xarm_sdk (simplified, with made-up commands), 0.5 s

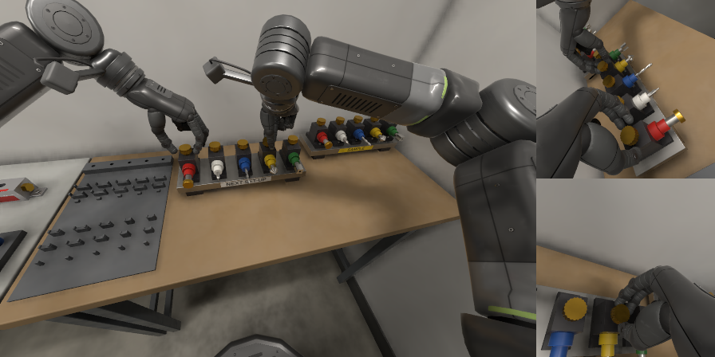R 580 -136 106, 0 0 -100, 92 -39 0, 12, tips 7 33 123, 25 61 125, 6 58 123, -10 42 57, -22 41 51. L 580 61 107, 0 0 -100, 4 100 0, 33, tips 16 -23 125, 24 -71 125, 6 -71 125, -10 -40 66, -21 -39 59. Base. Head -15 31. Camera 219 -23 362, 66 -22 -72, -24 -97 7
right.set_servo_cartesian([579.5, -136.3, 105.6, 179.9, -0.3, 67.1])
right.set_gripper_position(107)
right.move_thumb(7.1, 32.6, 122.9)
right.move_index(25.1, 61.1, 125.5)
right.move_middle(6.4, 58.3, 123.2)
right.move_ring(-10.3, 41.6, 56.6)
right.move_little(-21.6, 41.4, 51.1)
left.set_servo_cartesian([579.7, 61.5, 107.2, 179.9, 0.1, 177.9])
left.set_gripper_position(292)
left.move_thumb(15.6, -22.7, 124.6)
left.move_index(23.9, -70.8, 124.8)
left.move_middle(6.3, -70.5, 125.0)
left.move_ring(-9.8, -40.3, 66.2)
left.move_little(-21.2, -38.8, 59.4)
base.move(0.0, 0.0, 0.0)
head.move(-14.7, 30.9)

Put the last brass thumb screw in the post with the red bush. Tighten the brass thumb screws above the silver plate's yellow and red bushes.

right.set_servo_cartesian([580.0, -134.4, 106.9, 179.8, 0.0, 59.6])
right.set_gripper_position(150)
right.move_thumb(5.5, 30.1, 122.9)
right.move_index(25.4, 61.8, 124.7)
right.move_middle(7.0, 63.6, 124.1)
right.move_ring(-10.5, 41.7, 56.7)
right.move_little(-21.0, 40.8, 51.5)
left.set_servo_cartesian([579.9, 61.7, 107.2, 180.0, 0.2, 177.9])
left.set_gripper_position(291)
left.move_thumb(15.4, -22.8, 124.7)
left.move_middle(6.1, -71.2, 124.9)
left.move_ring(-9.9, -40.3, 66.3)
left.move_little(-21.1, -38.9, 60.0)
base.move(-0.1, 0.1, 0.0)
